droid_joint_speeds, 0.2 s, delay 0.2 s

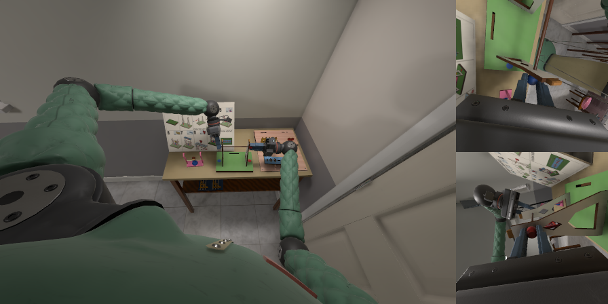R joints 18 -6 -12 81 90 -97 9, 690 129 156, -34 94 0, 0 0 -100, 19. L joints 74 60 -99 106 108 -72 -27, 619 301 158, -38 -36 -85, -80 -34 50, 19. Torso joints 871. Base. Head 23 52. Camera 133 36 817, 56 24 -79, 39 -92 0

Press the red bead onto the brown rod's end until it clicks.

[-0.01, 0.00, 0.00, 0.01, 0.00, 0.00, 0.00, 1.00, -0.01, 0.00, 0.00, -0.01, 0.00, 0.01, -0.01, 1.00, 0.000, 0.000, 0.000, 0.00, 0.00, 0.00]
